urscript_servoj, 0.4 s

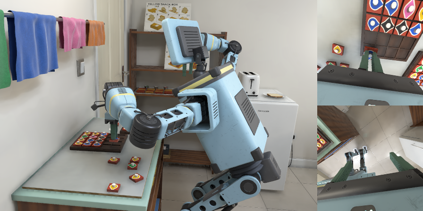R joints 38 129 34 121 143 -96 44, 311 -300 1133, 0 0 -100, 0 -100 0, 110. L joints 112 84 -63 123 98 -105 57, 386 412 934, 0 1 -100, 29 -96 -1, 11. Torso joints 327. Base. Camera -266 1342 1392, 41 -87 -27, -90 -43 3
servoj([0.6566, 2.2553, 0.5848, 2.1092, 2.5009, -1.6789, 0.7763]) # right
rq_move(0) # right
servoj([1.9496, 1.4628, -1.0939, 2.1541, 1.7119, -1.8288, 1.0031]) # left
rq_move(230) # left
set_torso([0.327])
set_base([0.000, 0.000, 0.0000])

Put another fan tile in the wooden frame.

servoj([0.6585, 2.2553, 0.5856, 2.1091, 2.5027, -1.6797, 0.7770]) # right
servoj([2.0376, 1.1439, -1.1861, 2.0245, 1.6657, -1.8542, 1.2435]) # left
rq_move(255) # left
set_base([0.000, 0.000, 0.0001])
